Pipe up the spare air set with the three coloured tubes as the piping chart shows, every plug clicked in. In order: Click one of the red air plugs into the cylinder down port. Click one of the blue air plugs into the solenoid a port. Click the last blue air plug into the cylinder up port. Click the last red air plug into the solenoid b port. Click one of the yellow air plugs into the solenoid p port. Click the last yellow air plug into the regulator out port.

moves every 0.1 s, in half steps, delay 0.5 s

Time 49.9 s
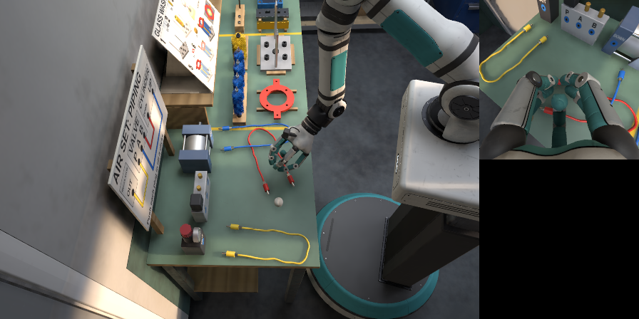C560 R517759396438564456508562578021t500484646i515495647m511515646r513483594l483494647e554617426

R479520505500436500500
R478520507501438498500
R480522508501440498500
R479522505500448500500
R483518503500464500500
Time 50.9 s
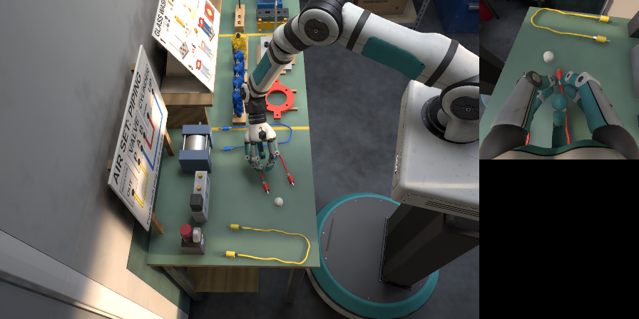C560 R506771400514564425433562540021t500484646i515495647m511515646r513483594l483494647e542643423

hold
hold
hold
hold
hold
hold
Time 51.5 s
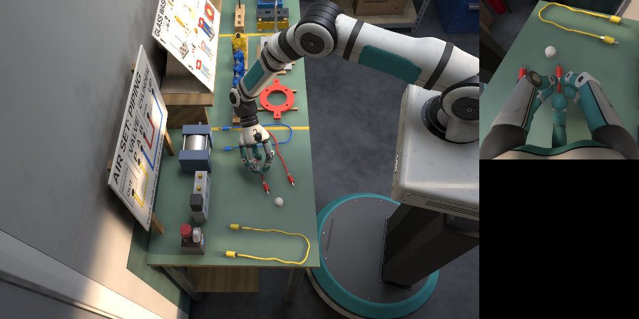C560 R504774401521564426429562534021t500484646i515495647m511515646r513483594l483494647e541648422

hold
R502498501
hold
R502498501
hold
hold
Rt500491500i508497500m501502500l498499500
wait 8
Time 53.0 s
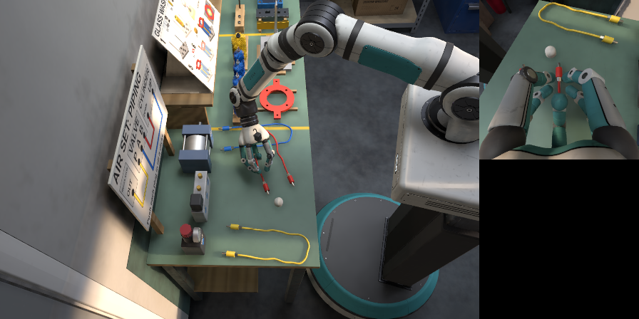C560 R504774401521564426429562534027t500476646i522493647m512516646r513483594l481494647e541648422

R504508491
R508518481
R512528472
R513536470
R510534475
R506526484501500503500
R506518492
R503512495
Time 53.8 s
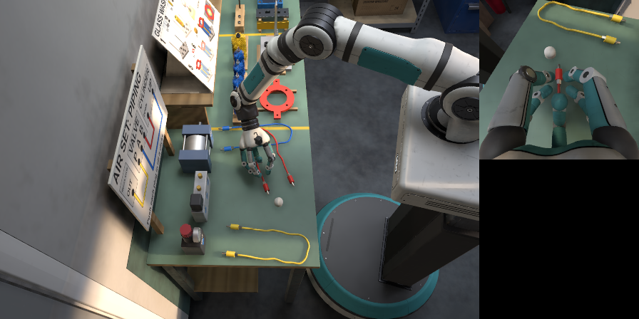C560 R505776398521564426429562534028t500475646i523492647m512517646r513483594l481494647e540649421

hold
R503500499
Rm500500501l499501500
Rl498502500
hold
